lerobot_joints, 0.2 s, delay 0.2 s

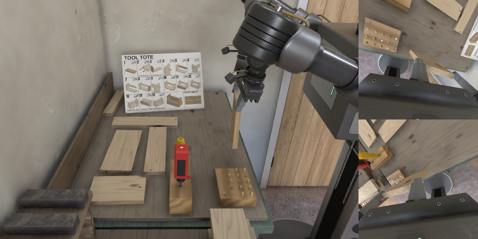R joints 121 26 -105 139 -61 2 38, 405 -113 285, 21 22 -95, -20 -94 -26, 0. L joints 114 13 -94 131 -70 2 45, 404 33 284, 21 -22 -95, 21 -94 26, 0. Torso joints 765. Base. Camera 530 907 741, 8 -86 -51, -100 -10 1
{"right_j1.pos": 121.3, "right_j2.pos": 25.8, "right_j3.pos": -104.5, "right_j4.pos": 139.1, "right_j5.pos": -61.4, "right_j6.pos": 1.8, "right_j7.pos": 37.5, "right_grip.pos": 0, "left_j1.pos": 114.1, "left_j2.pos": 12.8, "left_j3.pos": -93.9, "left_j4.pos": 131.4, "left_j5.pos": -70.4, "left_j6.pos": 1.5, "left_j7.pos": 44.7, "left_grip.pos": 0, "t1.pos": 765.2, "forward.pos": 0.0, "left.pos": 0.0, "turn_left.pos": 0.0}

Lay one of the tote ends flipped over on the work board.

{"right_j1.pos": 115.8, "right_j2.pos": 29.9, "right_j3.pos": -105.9, "right_j4.pos": 140.0, "right_j5.pos": -59.8, "right_j6.pos": -1.7, "right_j7.pos": 21.4, "right_grip.pos": 1, "left_j1.pos": 116.2, "left_j2.pos": 2.3, "left_j3.pos": -99.0, "left_j4.pos": 136.5, "left_j5.pos": -68.5, "left_j6.pos": -5.5, "left_j7.pos": 70.4, "left_grip.pos": 0, "t1.pos": 764.7, "forward.pos": 0.0, "left.pos": 0.0, "turn_left.pos": 0.0}
